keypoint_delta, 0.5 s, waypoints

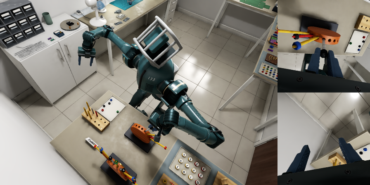R -336 796 809, -27 94 -21, 90 32 28, 67. L 124 771 321, -25 95 18, -77 -30 56, 17. Base. Camera 1036, 5 81 58, 100 -7 0

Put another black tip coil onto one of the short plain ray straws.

R500500500500500500500500500 L494526505503502497494498504 B500500500
